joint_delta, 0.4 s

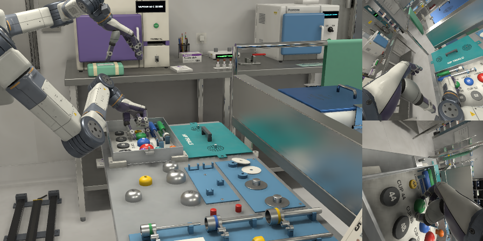R joints 37 6 -59 94 -11 -101 31, 546 -35 19, 8 -50 -86, 98 17 -1, 24, tips 15 19 124, 15 72 126, 7 45 66, -10 42 59, -21 41 53. L joints 98 27 -80 112 65 -96 82, 520 31 293, 0 0 -100, -100 0 0, 96, tips 15 12 123, 21 -106 124, 4 -106 125, -13 -107 122, -28 -104 102. Torso joints 731. Base. Camera -30 -1433 526, 45 85 -29, 88 -47 -1

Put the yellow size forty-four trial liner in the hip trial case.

R502501502507502494497503t500499500i500504500m500499505r500501503l500500503
